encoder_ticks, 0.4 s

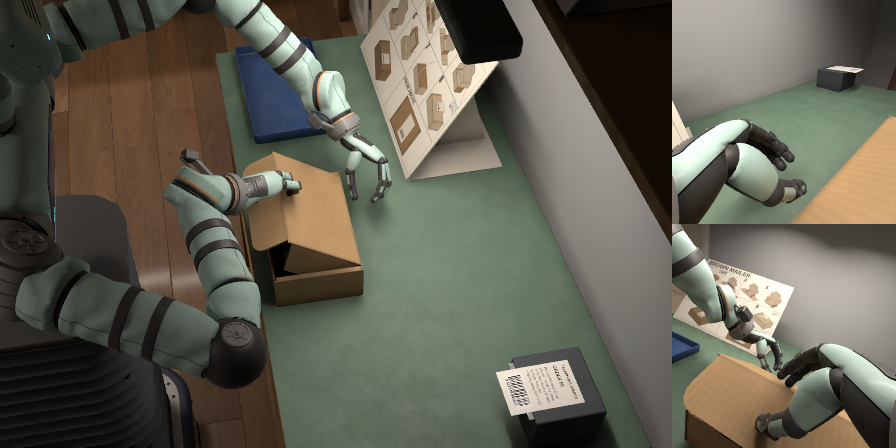R joints 76 47 -69 134 51 -91 140, 449 10 955, 18 50 -85, 98 0 21, 45, tips 13 10 104, 18 68 106, 3 68 105. L joints 105 40 -130 71 38 27 112, 621 60 859, -24 -62 -74, -94 35 0, 22, tips 13 -22 105, 18 -56 105, 3 -56 105. Torso joints 207. Base. Camera 363 -1068 2095, 12 65 -75, 98 -19 -1
2918,2588,1261,3568,2623,1009,3641,45,13,10,104,18,68,106,3,68,105,3239,2502,565,2855,2484,2360,3317,22,13,-22,105,18,-56,105,3,-56,105,207,0,0,2048

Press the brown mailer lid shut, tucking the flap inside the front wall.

2917,2588,1261,3567,2623,1010,3640,45,12,10,104,18,68,106,4,68,106,3234,2502,575,2856,2493,2348,3313,22,13,-22,105,18,-57,105,3,-57,105,207,0,0,2048
